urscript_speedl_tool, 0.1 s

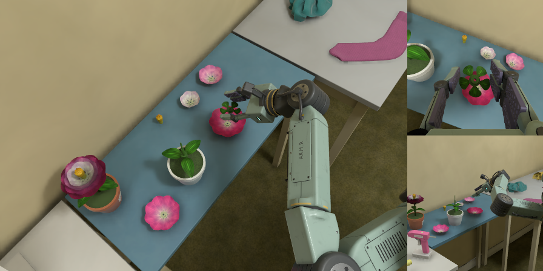R 15 764 508, -68 63 38, 35 -17 92, 51. Base. Camera 942, -7 87 48, 100 8 0

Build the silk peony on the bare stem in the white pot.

speedl(in_tool([0.183, -0.164, -0.013, 0.25, 0.02, -0.25]), a=5)
rq_move(146)
set_base([0.000, 0.000, 0.00])
